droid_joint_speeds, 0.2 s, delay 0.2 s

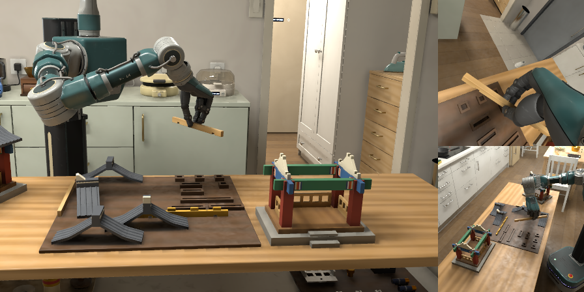R joints 72 40 -54 94 94 -83 -27, 548 -70 197, -1 -1 -100, 23 97 -2, 5, tips 15 35 124, 23 56 125, 7 55 125, -10 42 56, -22 41 51. Torso joints 640. Base. Camera 1358 -1157 480, -53 81 -25, 83 56 3

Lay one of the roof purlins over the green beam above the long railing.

[0.19, 0.11, -0.10, -0.02, -0.25, 0.09, 0.64, 1.00, 0.000, 0.000, 0.000, 0.000, 0.000, 0.000, 0.000, 0.000, 0.000, 0.000, 0.000, 0.000, 0.000, 0.000, 0.000, 0.000, 0.000, 0.000, 0.00]
